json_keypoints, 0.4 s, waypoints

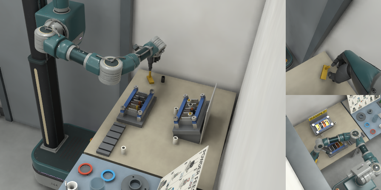R 454 178 103, 0 0 -100, -39 92 0, 11, tips 15 29 124, 16 65 126, 6 44 74, -10 40 66, -21 39 60. Base. Camera 909 -1338 1170, -24 74 -63, 94 34 5
{"arm": {"points": [454.0, 178.6, 222.5, 460.0, 164.4, 102.5, 448.2, 192.5, 102.5], "thumb": [15.2, 28.8, 124.5], "index": [15.5, 64.9, 125.9], "middle": [6.2, 43.8, 73.8], "ring": [-9.7, 40.2, 65.9], "little": [-20.9, 39.4, 59.5]}, "base": [0.0, 0.0, 0.000]}

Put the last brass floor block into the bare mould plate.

{"arm": {"points": [449.7, 201.6, 196.0, 458.5, 188.9, 76.1, 441.3, 214.0, 76.0], "thumb": [15.2, 27.8, 124.4], "index": [15.4, 64.6, 125.8], "middle": [6.1, 44.3, 73.5], "little": [-20.6, 39.4, 59.7]}, "base": [0.0, 0.1, 0.000]}
